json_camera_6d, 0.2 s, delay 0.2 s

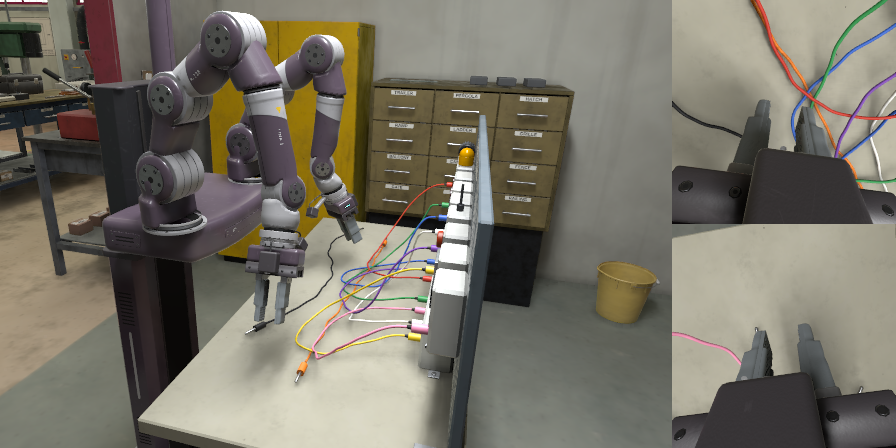R -119 164 874, -11 99 -5, -97 -9 21, 27. L 48 34 1359, 38 84 39, 46 19 -87, 27. Base. Camera 591, 2 -94 -35
{"right": {"position": [-0.119, 0.164, 0.874], "rotation": [-0.204, -0.071, -0.976, -0.973, -0.093, 0.210], "gripper": 0.027}, "left": {"position": [0.048, 0.034, 1.359], "rotation": [0.803, -0.506, 0.316, 0.461, 0.191, -0.867], "gripper": 0.027}, "base": [0.000, 0.000, 0.000]}

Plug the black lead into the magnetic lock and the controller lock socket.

{"right": {"position": [-0.153, 0.199, 0.910], "rotation": [-0.462, -0.115, -0.879, -0.860, -0.183, 0.476], "gripper": 0.027}, "left": {"position": [0.052, 0.021, 1.439], "rotation": [0.730, -0.549, 0.407, 0.604, 0.240, -0.760], "gripper": 0.027}, "base": [0.000, 0.000, 0.000]}
